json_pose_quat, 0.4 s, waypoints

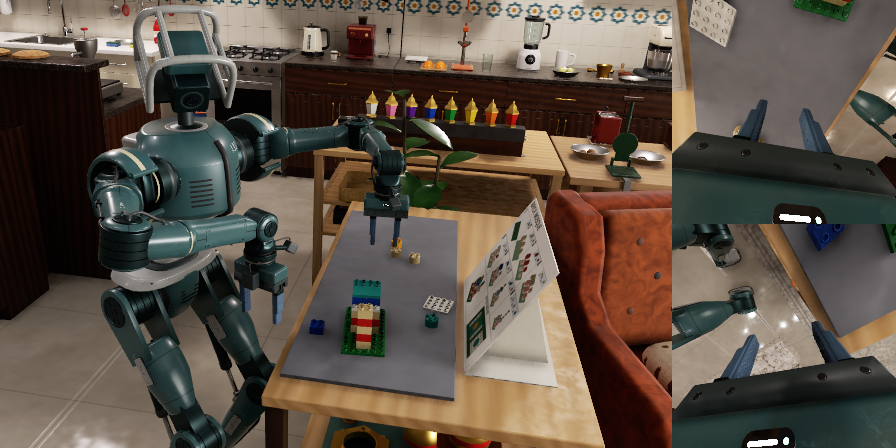R 354 -130 86, 0 0 -100, 100 0 0, 75. L 448 257 142, 0 0 -100, -90 -45 0, 46. Base. Camera 1108 -1067 811, -48 79 -39, 85 53 3
{"right": {"position": [0.354, -0.130, 0.086], "rotation": [0.000, 0.709, 0.706, 0.003], "gripper": 0.075}, "left": {"position": [0.448, 0.257, 0.142], "rotation": [0.001, 0.850, -0.527, 0.000], "gripper": 0.046}, "base": [0.000, 0.000, 0.000]}

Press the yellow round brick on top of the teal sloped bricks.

{"right": {"position": [0.354, -0.129, 0.086], "rotation": [0.001, 0.708, 0.706, 0.002]}, "left": {"position": [0.403, 0.397, 0.119], "rotation": [0.001, 0.848, -0.530, 0.000]}}
